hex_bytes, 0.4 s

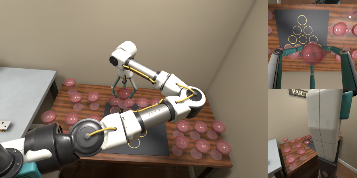R -3 739 704, -1 100 0, -86 -1 51, 75, tips 0 -45 199, 39 22 200, -37 21 200. Base. Camera 1733, 5 70 71, 100 -7 0

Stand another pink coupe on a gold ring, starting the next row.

64D37C85D800800800A71800800800800800800800800800800800800
